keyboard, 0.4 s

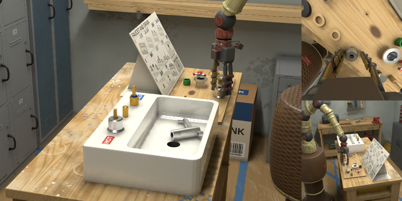R 289 699 1886, 0 100 0, -53 0 85, 62. Base. Camera 1606, 1 37 93, 100 -2 0

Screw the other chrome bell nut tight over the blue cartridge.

> x26
